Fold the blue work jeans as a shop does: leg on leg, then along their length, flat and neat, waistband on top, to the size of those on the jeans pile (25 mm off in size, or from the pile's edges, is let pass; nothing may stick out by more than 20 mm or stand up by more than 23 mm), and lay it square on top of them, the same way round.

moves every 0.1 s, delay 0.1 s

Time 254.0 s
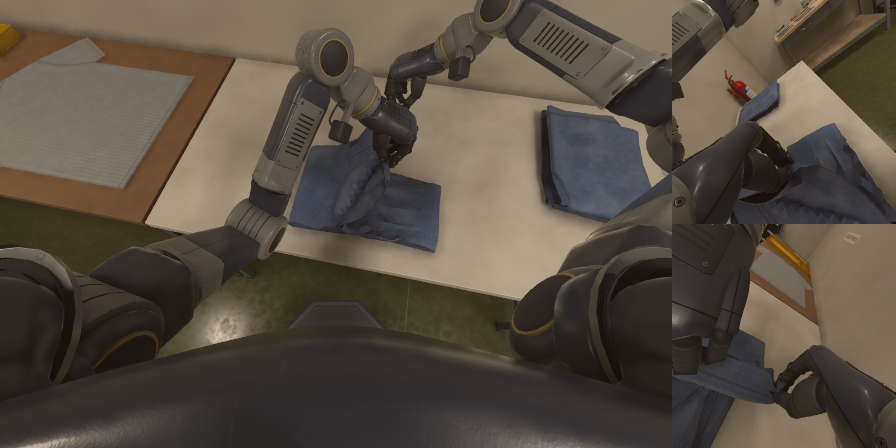C567 R537605368500600500409500541000t516537625i522553626m509552627r488547622l472549609e606550297 L529605330509600500401509508000t515461625i521451625m506451627r487453621l473451610e463608292 E500566

hold
R501499498 L501499498
hold
hold
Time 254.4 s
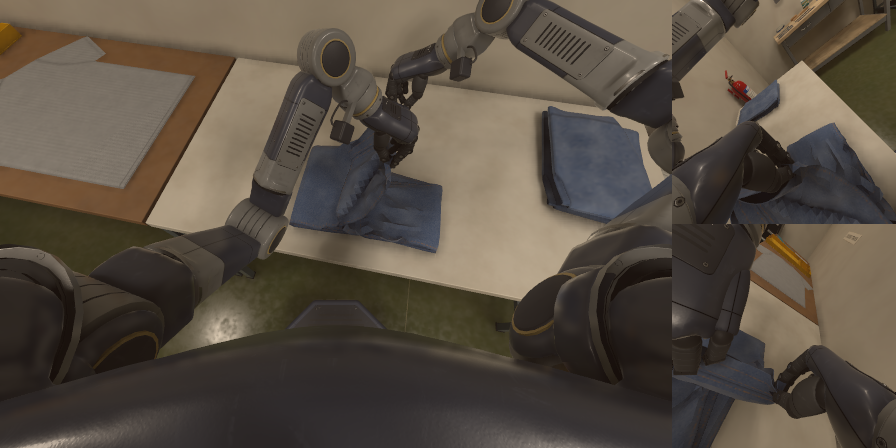C567 R537605368500600500409500541000t516537625i522553626m509552627r488547622l472549609e607550296 L529605330509600500401509508000t515461625i521451625m506451627r487453621l473451610e463608292 E500566

hold
R501500499 L500501499
R504502498501499501500 L503503498500501501500
R507505497501499502500 L507505497500501502500
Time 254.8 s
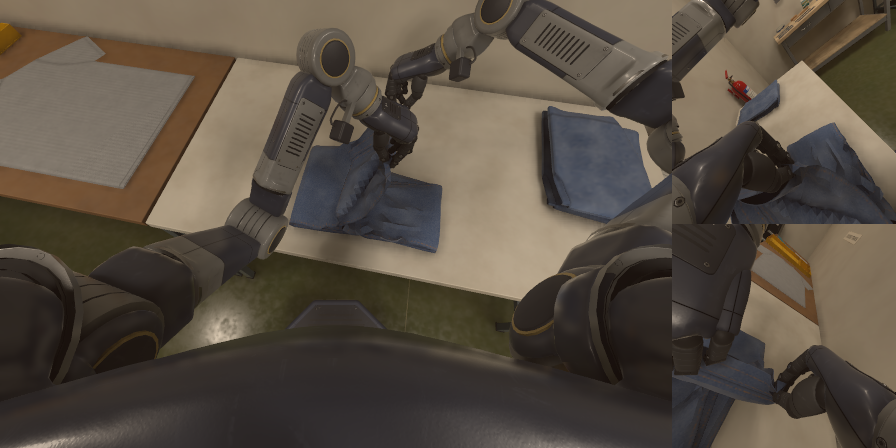C567 R538605368500600500409500541000t516537625i522553626m509552627r488547622l472549609e608551296 L530606330509600499401509508000t515461625i521451625m506451627r487453621l473451610e464608292 E500566

R509507497501498502500 L510507496501501503500
R513510496501497503500 L513511496501501504500
R515514496501497504500 L515513496501502505500
R517516496502497504500 L516515495501502506500
